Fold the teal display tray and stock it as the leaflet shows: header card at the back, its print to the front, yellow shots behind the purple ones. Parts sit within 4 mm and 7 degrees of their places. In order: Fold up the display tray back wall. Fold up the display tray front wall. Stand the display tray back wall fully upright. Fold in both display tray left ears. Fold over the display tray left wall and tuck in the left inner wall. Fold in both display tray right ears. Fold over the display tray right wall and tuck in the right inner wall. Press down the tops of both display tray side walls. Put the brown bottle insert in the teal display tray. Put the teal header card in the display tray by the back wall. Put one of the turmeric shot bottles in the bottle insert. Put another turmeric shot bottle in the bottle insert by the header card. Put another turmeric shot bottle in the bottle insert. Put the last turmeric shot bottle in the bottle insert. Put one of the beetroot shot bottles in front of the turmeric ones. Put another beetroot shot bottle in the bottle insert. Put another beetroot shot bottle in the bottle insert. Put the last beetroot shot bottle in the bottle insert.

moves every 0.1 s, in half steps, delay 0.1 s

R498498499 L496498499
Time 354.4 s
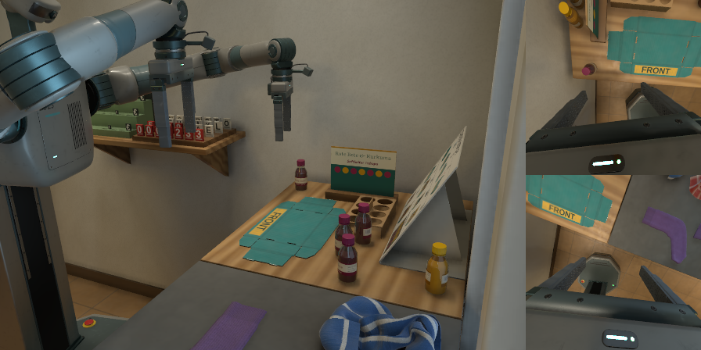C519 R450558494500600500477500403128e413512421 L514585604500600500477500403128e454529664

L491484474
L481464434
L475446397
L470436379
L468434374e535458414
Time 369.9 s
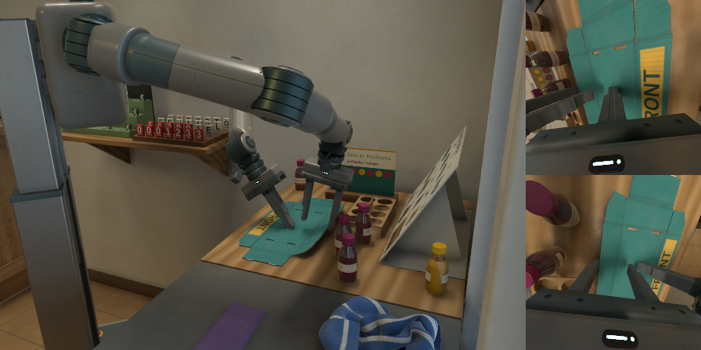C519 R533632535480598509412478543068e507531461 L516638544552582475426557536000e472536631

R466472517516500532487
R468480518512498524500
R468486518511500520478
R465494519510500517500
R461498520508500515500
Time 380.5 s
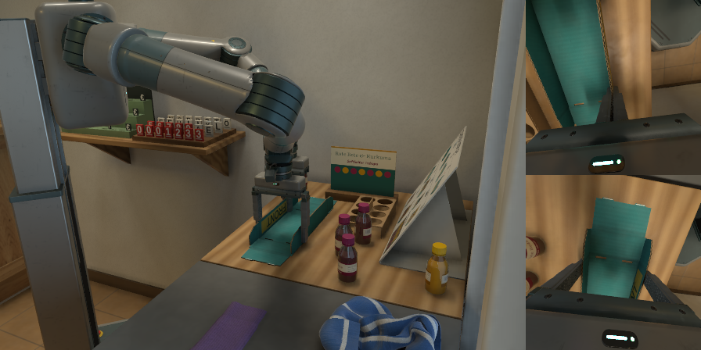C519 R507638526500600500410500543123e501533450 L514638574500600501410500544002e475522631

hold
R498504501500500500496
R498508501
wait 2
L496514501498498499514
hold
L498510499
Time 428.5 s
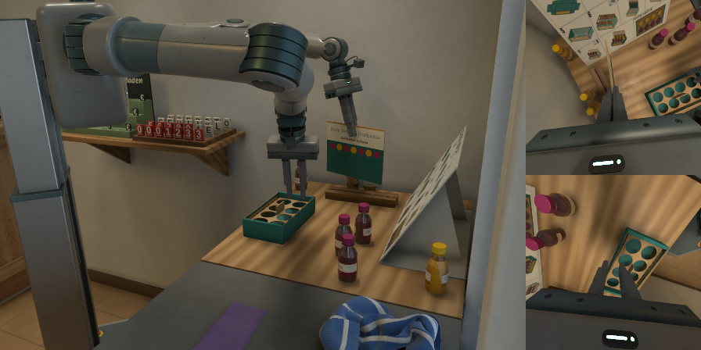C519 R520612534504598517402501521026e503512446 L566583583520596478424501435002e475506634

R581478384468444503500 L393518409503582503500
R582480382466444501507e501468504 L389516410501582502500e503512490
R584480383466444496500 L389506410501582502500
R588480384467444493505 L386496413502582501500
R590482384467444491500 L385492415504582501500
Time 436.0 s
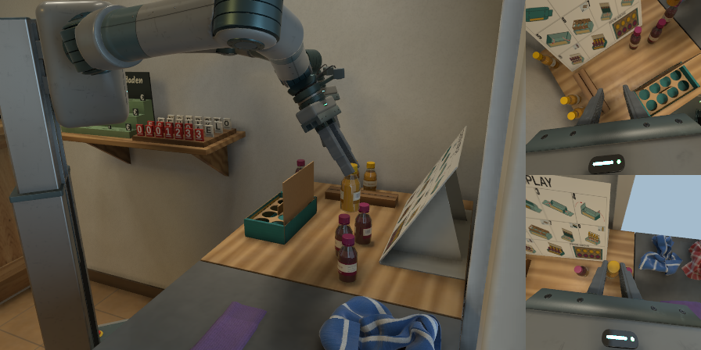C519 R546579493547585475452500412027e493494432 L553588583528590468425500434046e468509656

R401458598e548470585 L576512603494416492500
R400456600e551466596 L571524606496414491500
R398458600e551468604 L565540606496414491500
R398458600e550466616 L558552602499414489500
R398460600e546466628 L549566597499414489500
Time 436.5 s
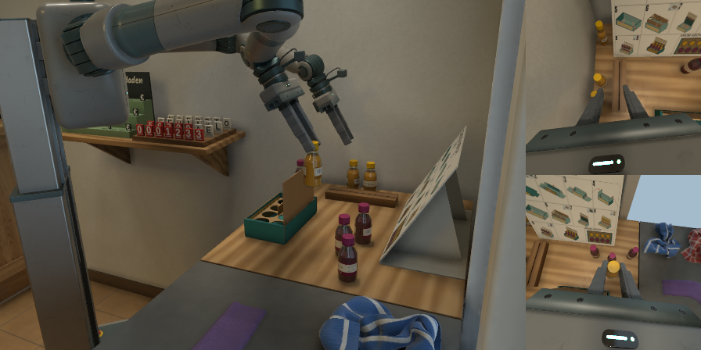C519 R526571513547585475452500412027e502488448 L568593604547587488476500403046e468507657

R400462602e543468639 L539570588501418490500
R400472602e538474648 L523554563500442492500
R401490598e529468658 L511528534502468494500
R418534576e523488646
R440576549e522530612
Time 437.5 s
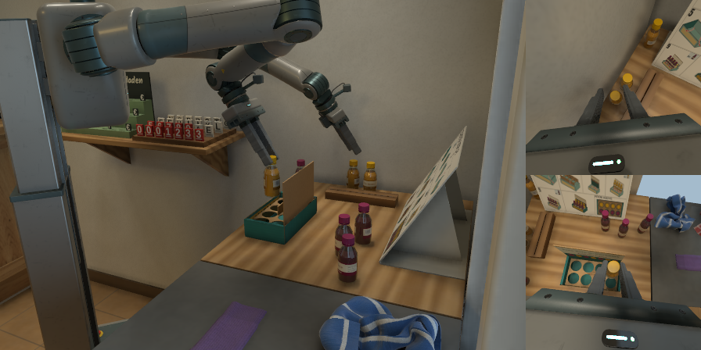C519 R503589534547585475452500412027e515493490 L575604618552585511520500402046e471514649

R504546485e500546477
R499514496500498500500e499518489
Re499502496
hold
hold
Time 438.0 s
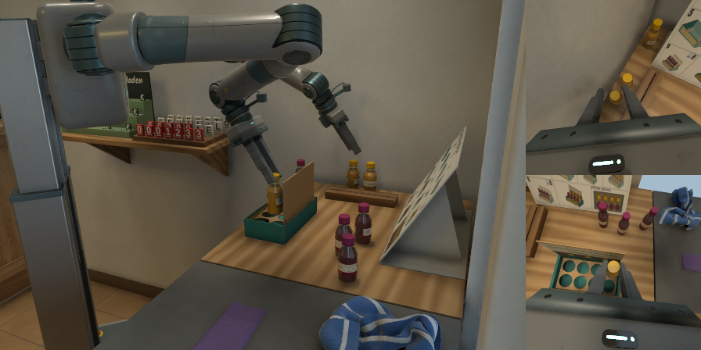C519 R505598532547585475453500412027e515504486 L575604618552585511520500402046e471514649

R502496499 L496540499
R505500497 L496576499
R505524497 L494582498
R502548499 L498554501500498500500
R500560500 L498526499
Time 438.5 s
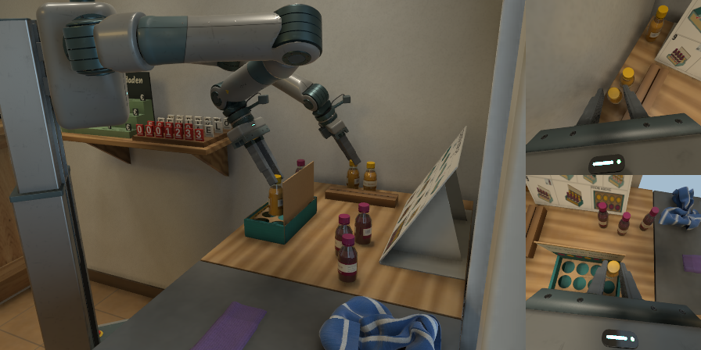C519 R506600531547585475453500412027e515504485 L575614618552585511520500402046e471521647

R498556499 L496510499500500500479
R499548498
R502538499
R505530497 L498496501
R505522497
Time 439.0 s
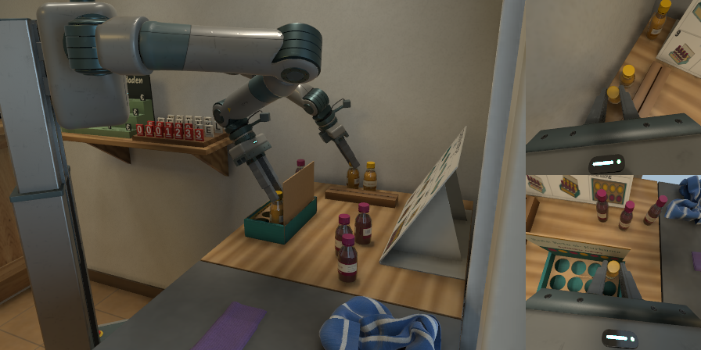C519 R507611531547585475453500412027e515513486 L575617618552585511520500402027e471523646

R501514496
R498510499
R495508503
R493508504 L496496501
hold
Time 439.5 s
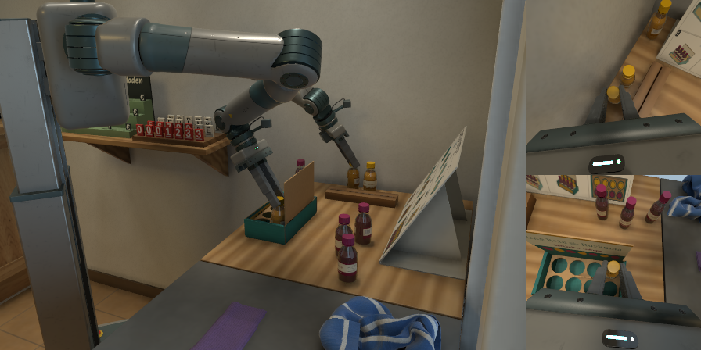C519 R507615531547585475453500412027e515516485 L575617618552585511520500402027e471523646

hold
R496498501
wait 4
R498498501 L496494501
hold
hold
hold
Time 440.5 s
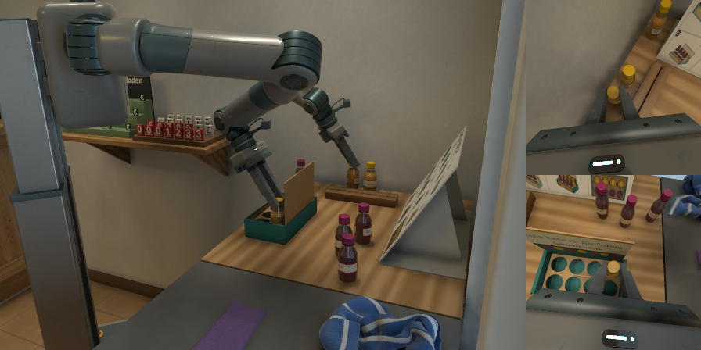C519 R507616531547585475453500412027e515517486 L575616618552585511520500402027e471523646

hold
R498500499500500500513 L488450490
L477408479e497434524
R496496499 L453390455500508500500e496416534
R494486498 L428406431500516500500e491424537
R490452497 L407442411500526500500e491446533
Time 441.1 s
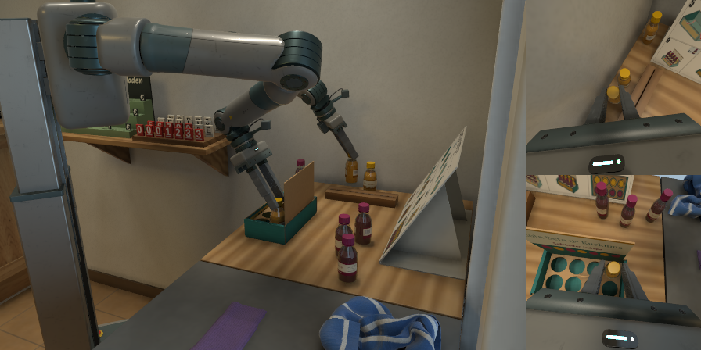C519 R507616531547585475453500412040e515517486 L572606615552585511520500402027e470515650

R484420491e501444488 L398472400500532500500e492464527
R462428474e500454485 L391490396499536502500e494480521
R439466453500500500504 L385494394499538502500e494488515
R434514431 L380492397498538501500e494486513
R448542412498500499506 L379486399498538499500e495486511
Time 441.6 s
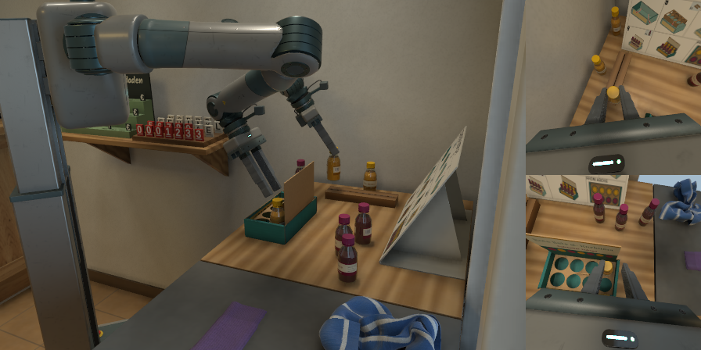C519 R502606527547585475453500412044e515510483 L553599595553585499498500400027e468506656

R482544397 L378480404500538500500e495480509
R516532388e460524351 L378476404500538500500e498480499
R546516384e435518306 L383476400499538502500e503482488
R557504389e416518299 L392484392499538502500e511492470
R546498420e431510355 L425502378499536502500e522508444
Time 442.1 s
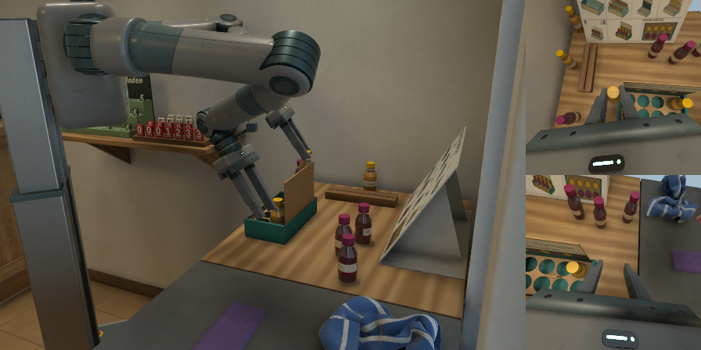C519 R499613507547585475453500412050e509517461 L529595575551585485472500404027e467502657

L458518378500532500500e531520428
R510496486 L484520410500522500500e524520438
Le514512465
R498498501 L498504487
hold
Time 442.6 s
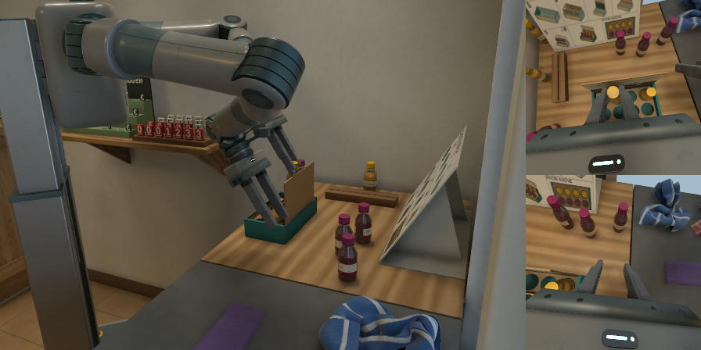C519 R506613497547585475453500412050e500519443 L520598554547585476453500411027e472504646

hold
L498498499498500499500
hold
hold
L494524505
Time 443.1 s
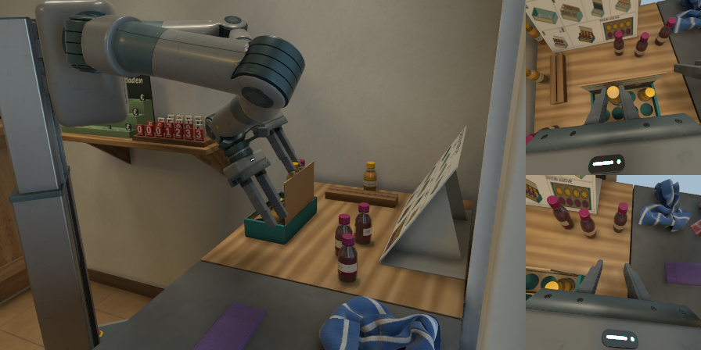C519 R505613497547585475453500412050e500518443 L520598553547585475453500412027e472505646

L493548504
L493564504500498500500
L495560503e500548494
L496556501
L498552501
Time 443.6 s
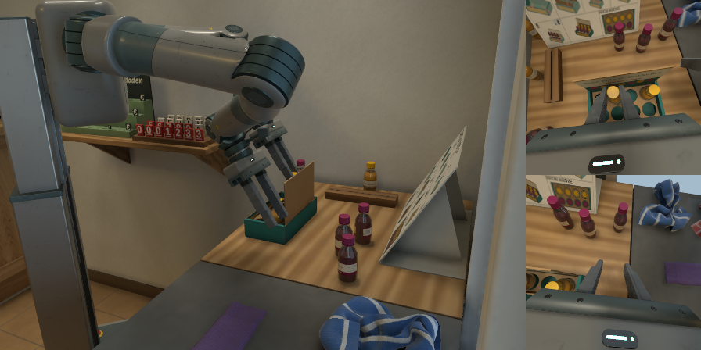C519 R505613497547585475453500412050e500518443 L519607554547585475453500411027e472512646

L496542501
L495528503
L498512501
L498504501
hold
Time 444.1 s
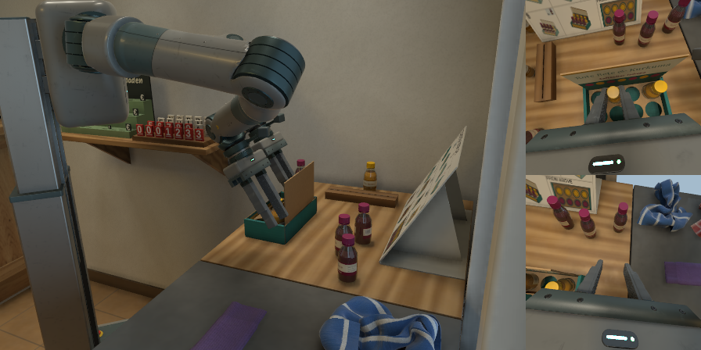C519 R505613497547585475453500412050e500518443 L519615554547585475454500411027e472519645

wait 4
L498498501
hold
hold
L498498501500500500513
hold
hold
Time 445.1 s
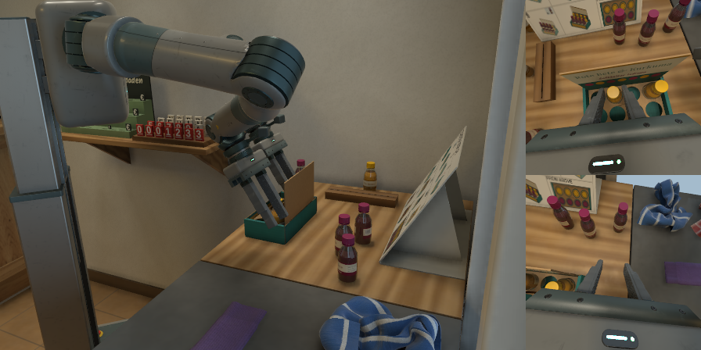C519 R505613497547585475453500412050e500518443 L519616554547585475454500411040e471520645

hold
L498496501
L498494501
L498468501
L498426501e505440506
L501388504e504410509
Re499500502 L504366509e500390515
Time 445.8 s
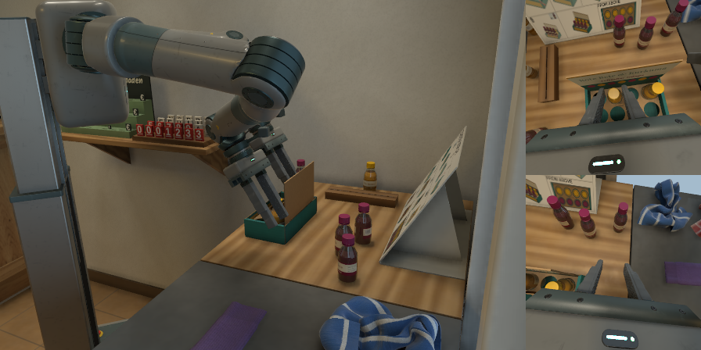C519 R505613497547585475453500412050e500518443 L519609554547585475454500411040e472516645

L514366525500496500500e492390521
L529376544499490498500e484408533
L551406569497480495500e480436540
L570442591498474493500e478470546
L585478603498470493503e482496543
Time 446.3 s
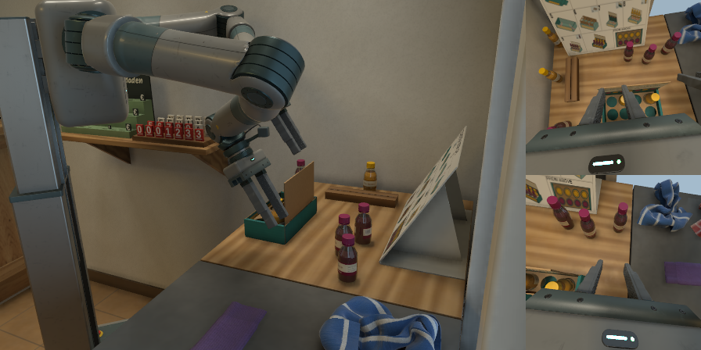C519 R505613497547585475453500412050e500518443 L525585562550584478460500408040e470496651

L596496607498470493500e483510539
L604504603498468493500e491522523
L609506598498468491500e497522510
L613508593498468491503e502530501
L614514589498468491500e508532488
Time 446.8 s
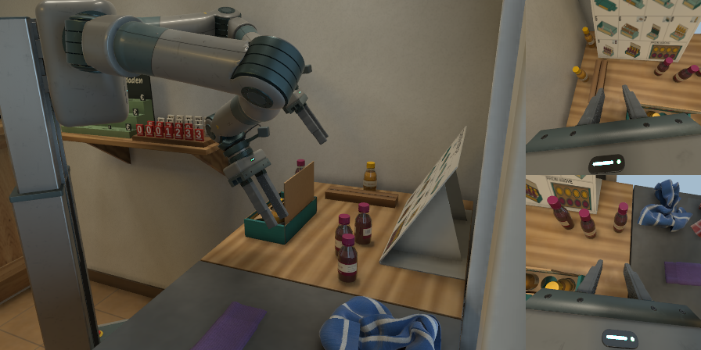C519 R505613497547585475453500412050e500518443 L547584582558581489481500402046e467496658

L615524585498468491500e513544477
L614534581501468490500e519550462
L611546576501468490500e523562448
L609558569501468490500
L604564565501470490500
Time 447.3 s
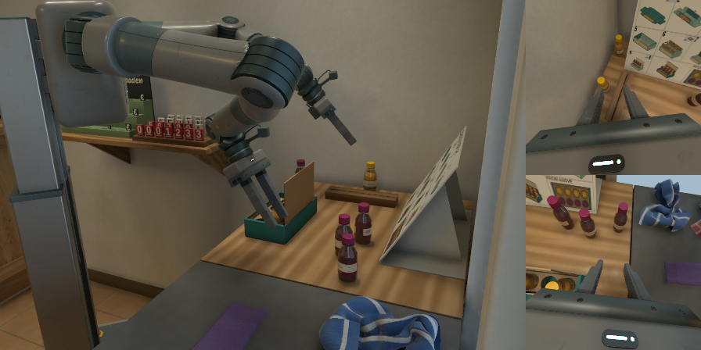C519 R505613497547585475453500412050e500518443 L571591599563578502504499400046e469505653

L601572562503470490500
L581564550502476492500
L549542531502484494500
hold
hold
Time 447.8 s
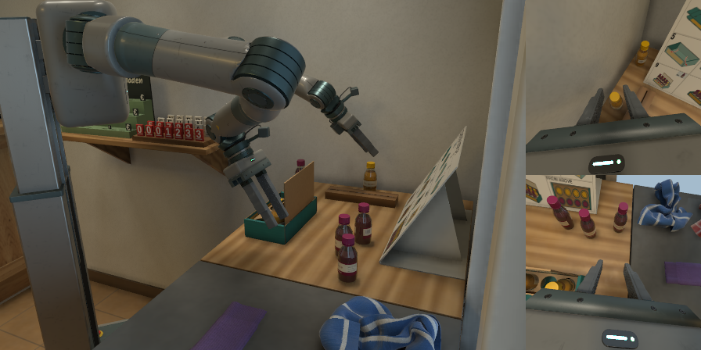C519 R506613497547585475453500412050e500518443 L588604610565575514521500402046e473521638

hold
hold
hold
hold
hold
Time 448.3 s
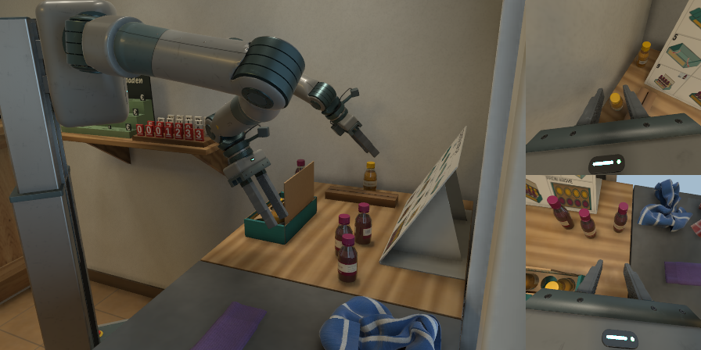C519 R505613497547585475453500412050e500518443 L589604610565574514521500402046e473522637

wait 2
L496540499e502528471
L496576499
L494580498
L496552501
L496522501
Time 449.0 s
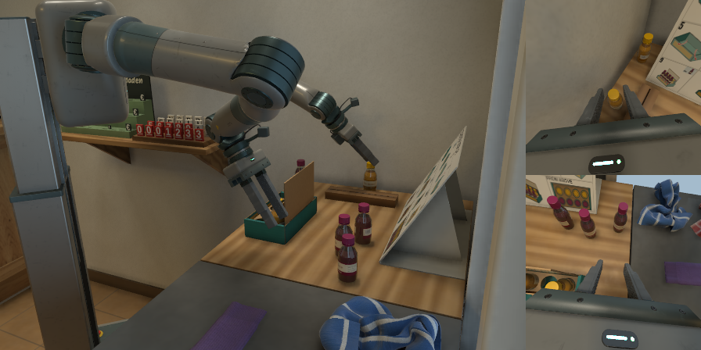C519 R505613497547585475453500412050e500518443 L589613610565575514521500402046e473528633

hold
L496500501
hold
L496498501500500500479
hold
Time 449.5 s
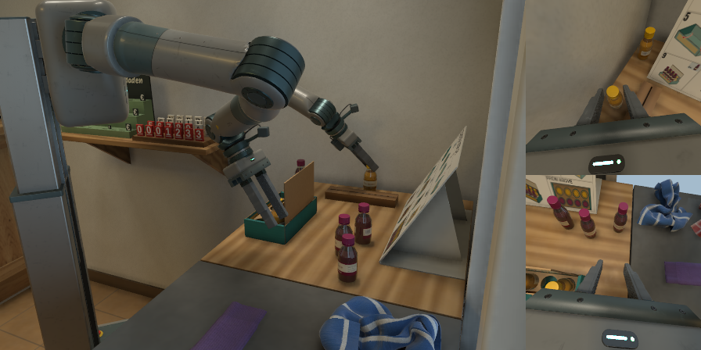C519 R505613497547585475453500412050e500518443 L589616610565574514521500402046e473530631

hold
hold
hold
L496496501500500500497
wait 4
L495494503
hold
hold
hold
